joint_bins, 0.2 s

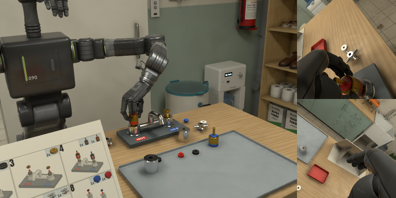R joints 139 3 -75 64 -90 107 -118, 435 38 1341, 0 0 -100, 100 0 0, 96, tips 15 -12 123, 21 106 124, 4 106 125, -13 107 122, -28 104 102. L joints 99 62 -97 93 124 -66 -60, 467 257 942, 0 0 -100, -10 99 0, 29, tips 15 -23 125, 24 -67 126, 6 -68 125, -10 -40 66, -21 -39 59. Torso joints 259. Camera 1453 -177 1402, -84 43 -34, 46 88 -4

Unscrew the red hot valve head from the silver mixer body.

128 128 128 128 128 128 128 255 128 128 128 128 128 128 128 128 128 128 128 128 128 128 128 128 128 128 128 128 128 128 31 130 113 123 127 136 126 128 135 125 128 128 127 128 128 127 128
